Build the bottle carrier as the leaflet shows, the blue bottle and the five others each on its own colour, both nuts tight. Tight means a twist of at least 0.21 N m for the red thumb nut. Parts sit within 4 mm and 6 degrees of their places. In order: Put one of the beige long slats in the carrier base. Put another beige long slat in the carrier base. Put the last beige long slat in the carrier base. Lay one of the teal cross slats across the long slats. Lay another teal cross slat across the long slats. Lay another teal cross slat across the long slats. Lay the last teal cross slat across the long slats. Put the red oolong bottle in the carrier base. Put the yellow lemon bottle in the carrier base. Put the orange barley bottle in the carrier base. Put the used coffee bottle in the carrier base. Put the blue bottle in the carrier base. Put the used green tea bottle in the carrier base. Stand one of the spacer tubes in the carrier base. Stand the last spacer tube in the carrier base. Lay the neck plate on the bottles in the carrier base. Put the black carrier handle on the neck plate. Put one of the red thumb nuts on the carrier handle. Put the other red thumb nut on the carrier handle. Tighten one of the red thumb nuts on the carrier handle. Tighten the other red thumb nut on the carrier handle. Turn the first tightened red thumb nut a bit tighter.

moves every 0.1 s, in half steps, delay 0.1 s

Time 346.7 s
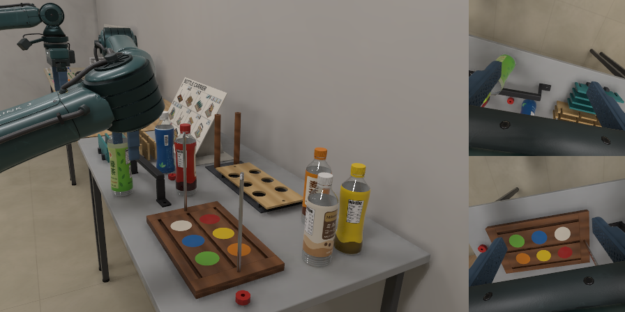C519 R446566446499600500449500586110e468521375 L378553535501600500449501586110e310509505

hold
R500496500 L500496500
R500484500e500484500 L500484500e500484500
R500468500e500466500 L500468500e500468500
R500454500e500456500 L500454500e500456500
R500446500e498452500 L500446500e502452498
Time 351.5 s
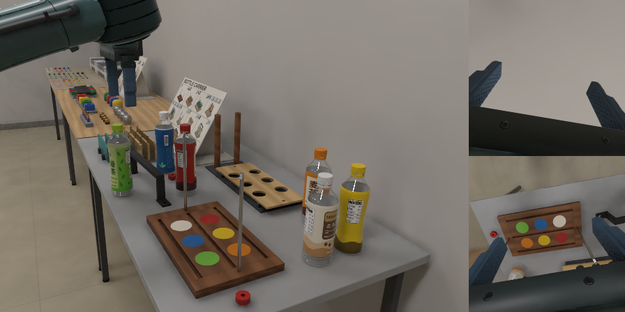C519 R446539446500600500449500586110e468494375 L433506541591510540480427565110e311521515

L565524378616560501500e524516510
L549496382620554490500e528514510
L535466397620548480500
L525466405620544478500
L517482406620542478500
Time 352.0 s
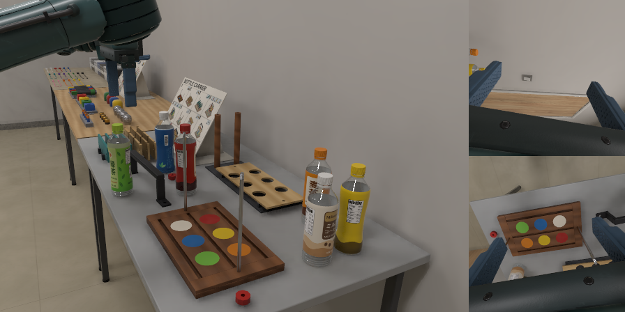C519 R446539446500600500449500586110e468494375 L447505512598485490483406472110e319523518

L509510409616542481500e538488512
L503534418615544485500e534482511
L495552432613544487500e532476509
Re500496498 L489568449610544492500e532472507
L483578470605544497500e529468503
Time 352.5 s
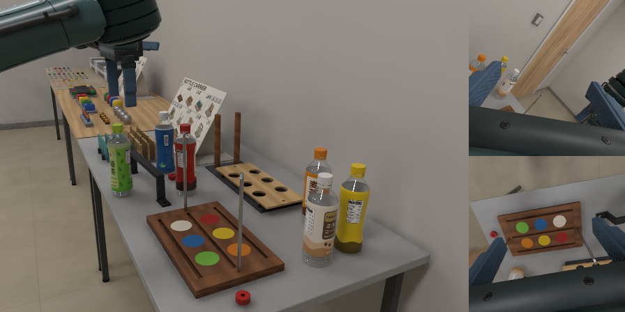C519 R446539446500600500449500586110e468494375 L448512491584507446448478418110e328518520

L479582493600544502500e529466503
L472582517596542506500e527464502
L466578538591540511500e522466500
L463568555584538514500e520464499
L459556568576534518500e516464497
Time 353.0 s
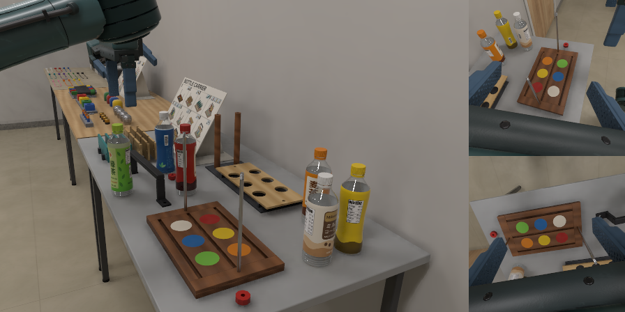C519 R446539446500600500449500586110e468494375 L441533494560560447421537452110e334509520

L456544576570532521500e513462496
L453532581565528524500e509464494
L453518581559524527500e509466494
L453506581551518526500e505466493
L454498575545516525500e505470493
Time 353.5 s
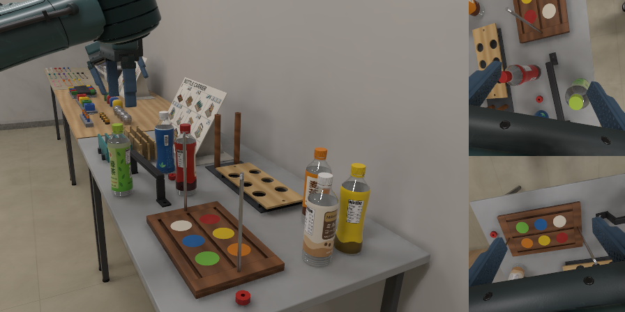C519 R446539446499600500449500586110e468493375 L429542514535592481406535499110e336500519

L457492568538512524500e503476493
L461488559532510521500e503480495
L466486548525506518500e501482496
L470488539521504515500e501484496
L478490528514504512500
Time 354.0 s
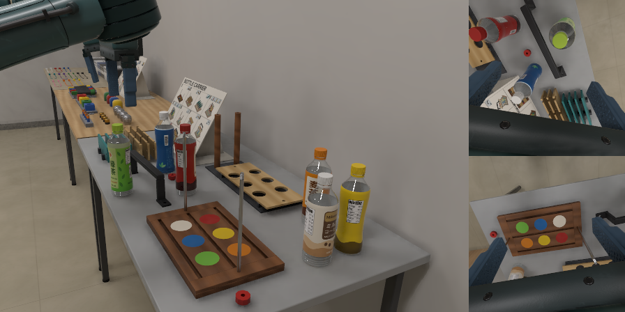C519 R446539446500600500449500586110e468494375 L419539531516598507402515515110e336495518

L487492518510502509500
L491496510505500505500
L496498503502500502500
hold
hold
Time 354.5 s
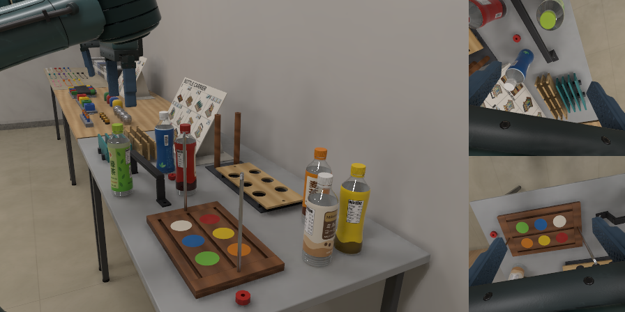C519 R446539446499600500449500586110e468494375 L416538534511598514402509517110e336494517

hold
B505502499
B515506497
B528512495
B540517493
B549521492
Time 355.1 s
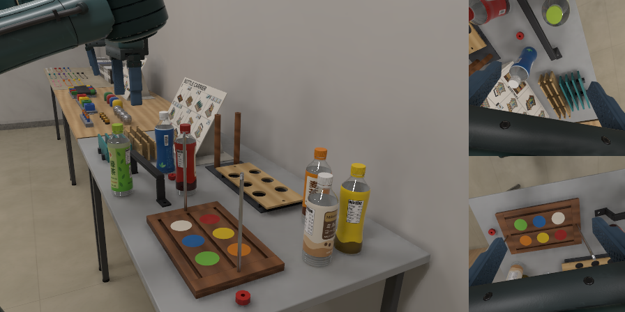C519 R452539451500600500449500586110e474494382 L422537540512598514402509518110e344494527

B556523491
B559525490
L502502502 B560525489
B557524490
B551521491
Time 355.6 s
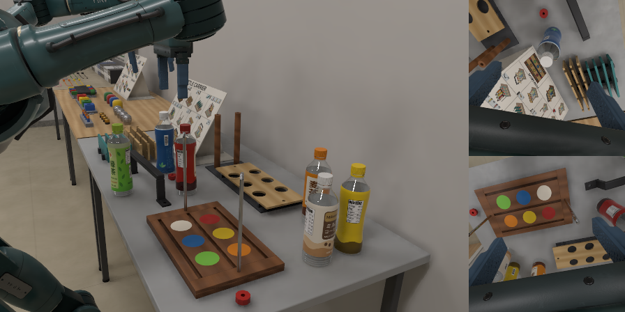C519 R474539474499600500453500588110e494494404 L448538564512598513403509522110e369494553

B543518493
B532514494
B520509496
hold
hold
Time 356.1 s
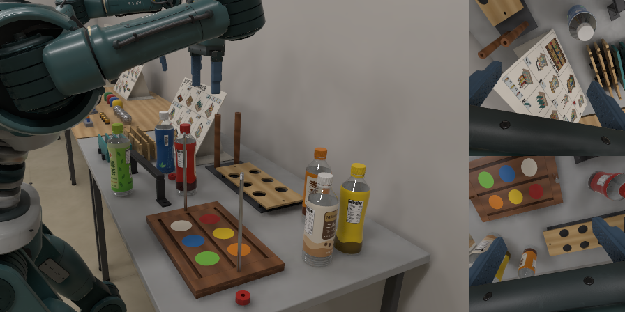C519 R487539488499600499454500589110e504494415 L463538578512599512403509524110e382494566

hold
hold
hold
hold
hold
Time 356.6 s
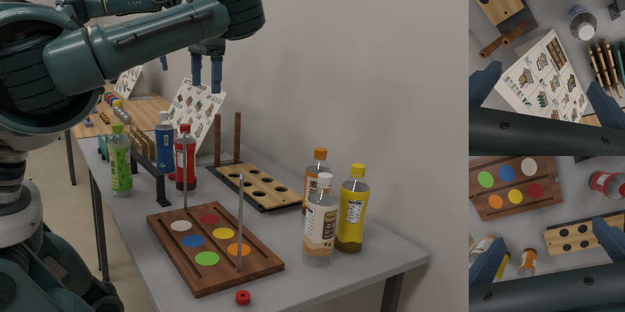C519 R487539487499600500454500589110e503494414 L463538577512598513403509524110e381494566

R510488486502500498500 L488504512498496500460
R521480468503500493500 L476514528498490502460
R539478441503500493500 L461536545496482503460
R553486418503500493500 L451558557497476505500
R567492402503500493500 L440578567495474505500
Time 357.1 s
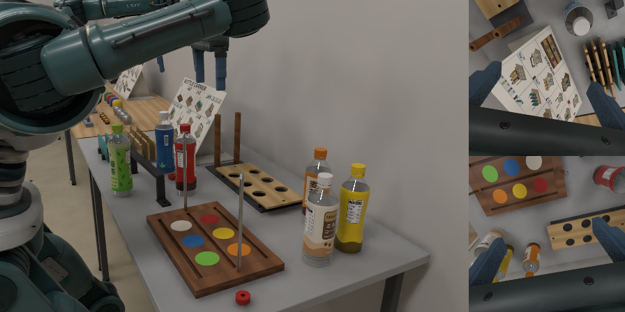C519 R492536478503600502454500589110e506493402 L457543584510599512401508515110e377499567

R569496393501500494500 L437586571495472505500
R571498389501500494500e503514384 L437590571494472503460
R573498388501500494500e493512384 L437590571494472503460
R573498388501500494500 L437588571494472503460
R569500391501500494500 L437588571494472503460
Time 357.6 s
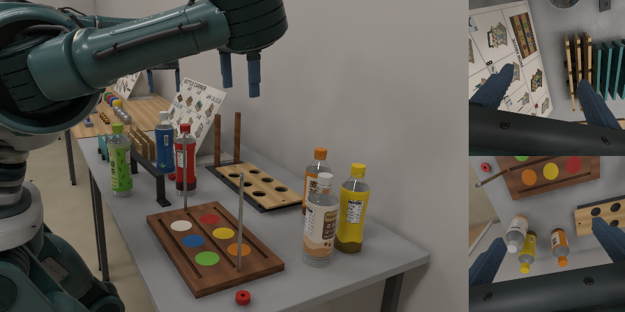C519 R511535450509599504454500589110e506497372 L441565602504600507401505489072e370508568

R566504400503500493500 L437588571494472503460
R558508411503500493500 L437588571494472501460
R542514436501500494500 L439590569496472501468e517534507
R526518463501500494500 L442588566496474501500
R512514486 L453584557496478501500
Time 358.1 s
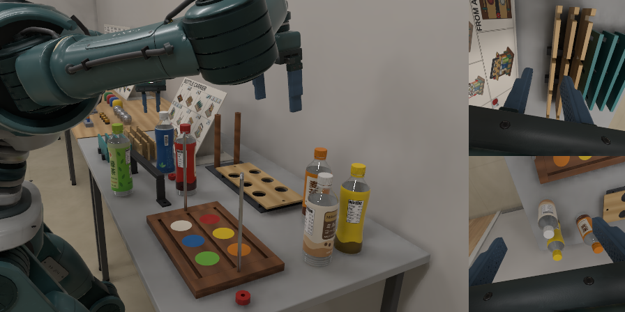C519 R525537428515599507454501589110e501503354 L425589621501600502407502464027e373516569

R503506495500502498500 L467572544498484500500
L482558523500490500500
R500500500 L493544509500496500500
L500524500
L502508500
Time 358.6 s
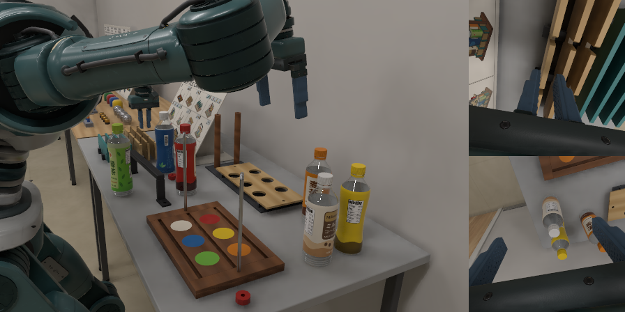C519 R526538427516598507455501589110e501504353 L419605628501600499411500455018e381523569

hold
hold
L500518500
L500536500
L500546500
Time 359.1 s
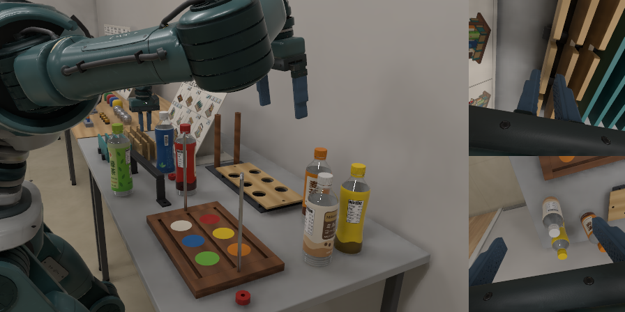C519 R526538427516598507455501589110e501504353 L419609628501600499411500455018e383525569

L500540500
L500524498
L500508500502502500500
hold
L500500500500500500482
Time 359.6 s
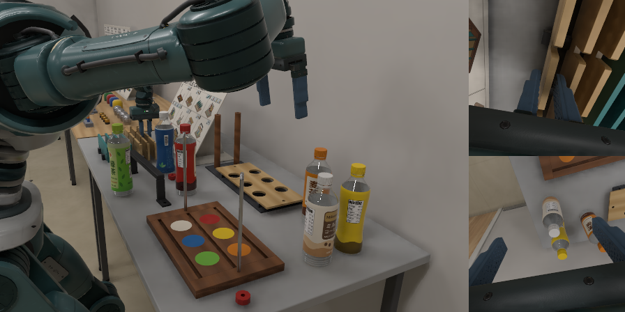C519 R526538427516598507455501589110e501504353 L419615628501600500411501455018e385528569

hold
hold
hold
L500498500
L500486500
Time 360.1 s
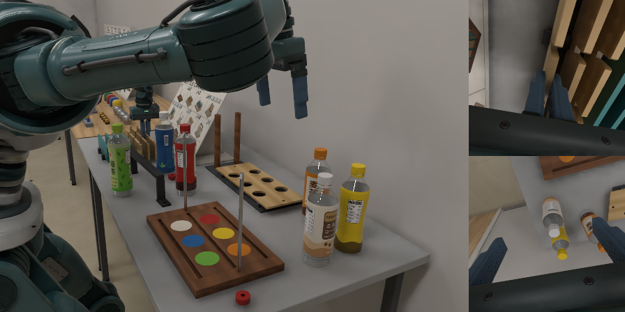C519 R526538427516598507455501589110e501504353 L419615628501600500411501455007e385528569

L500472500
L500458500
L498450500
L500440500
L500436500
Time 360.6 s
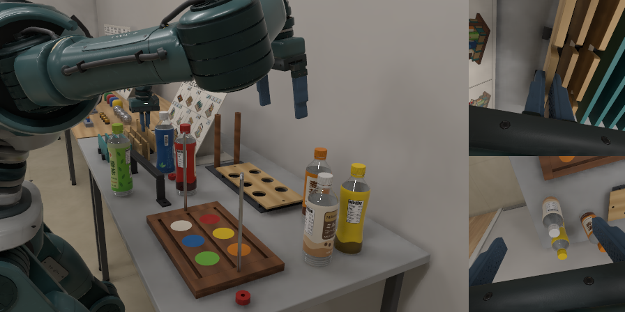C519 R526538427516598507455501589110e501504353 L419604628501600500411501455007e380522569

L500444500
L500460498
L500478500
hold
hold
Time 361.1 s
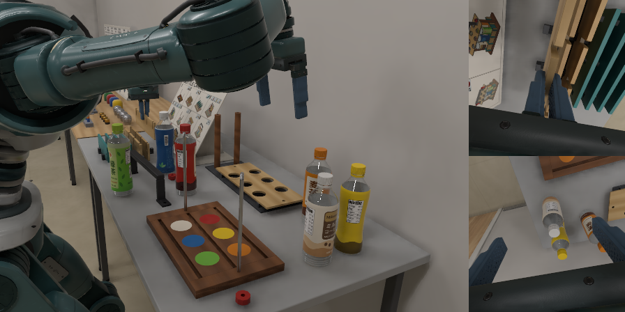C519 R526538427516598507455501589110e501504353 L419594628501600500411501455007e376519569

hold
L502478498
L507454493
L521428482e485468496
L537414469
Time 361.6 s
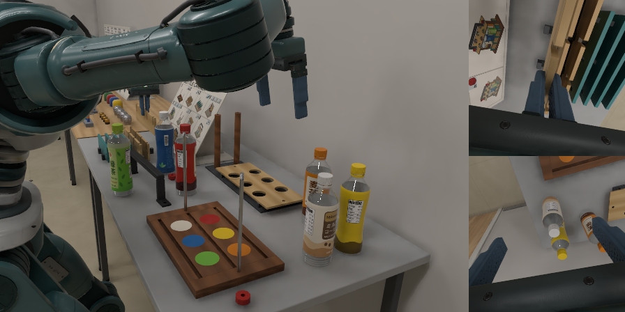C519 R526538427516598507455501589110e501504353 L421586627501600500411501455007e374515569

L561412451
L577422436
L589436428
L595450423
L598462421498500498500
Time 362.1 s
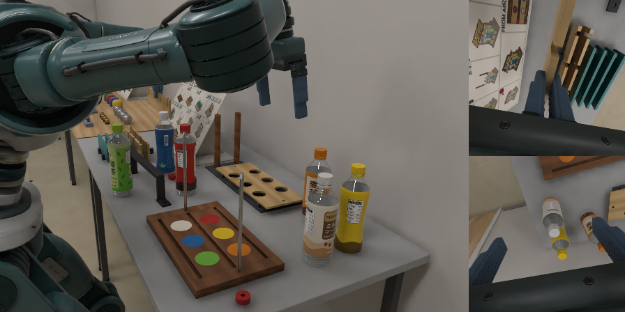C519 R526538427516598507455501589110e501504353 L440567611500600501411501455007e377508569

L602468418
L602474416e564474495
L601480414e567472491
L599484411
L594490407
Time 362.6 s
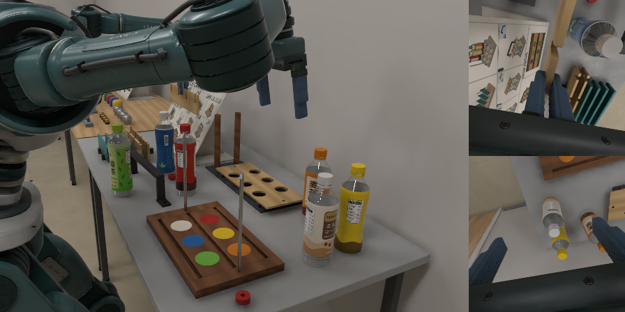C519 R526538427516598507455501589110e501504353 L466561588501600500411501455007e393502567

L589498402
L584502399
L578508394e567486475
L571514391
L564520386500498500500
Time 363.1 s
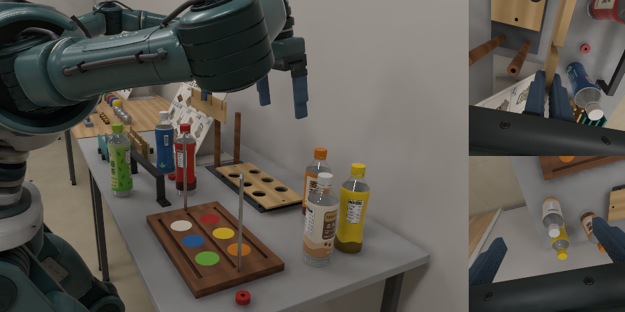C519 R526538427516598507455501589110e501504353 L487562561500600500411500455007e412500561

L557526383
L551530382
L543536381
L537540380e560508460
L531544379e559510456
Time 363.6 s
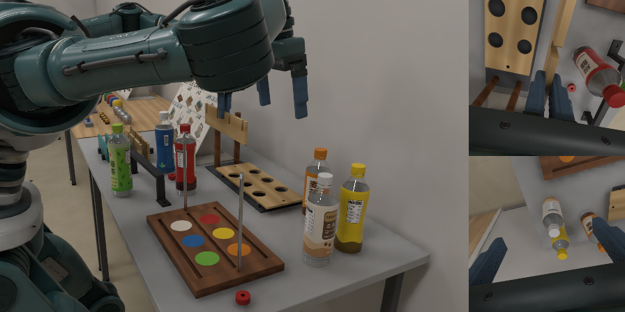C519 R526538427516598507455501589110e501504353 L499571530500600500411500454007e429501552

L525548380e557510452
L518552379
L516552380
L516554380
L517554382500500498500
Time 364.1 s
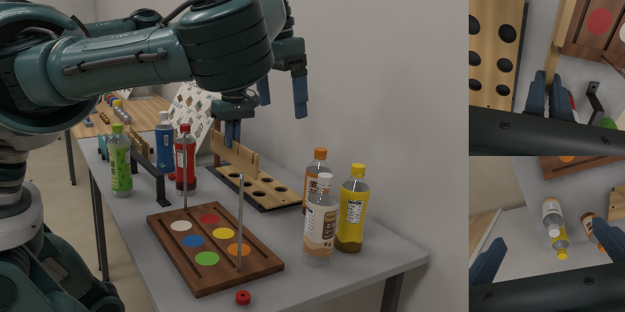C519 R526538427516598507455501589110e501504353 L505584499500600500411500454007e444507537

L515556382
L515558384
L513558386
L512554403
L510548425
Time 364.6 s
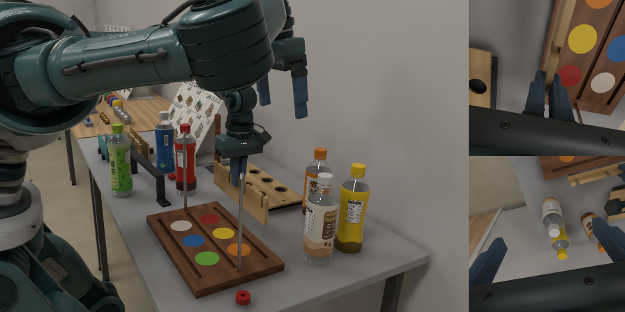C519 R526538427516598507455501589110e501504353 L508599469500600500411500454007e456517517

L507542456
L503536481
L502522498
L500508500
hold
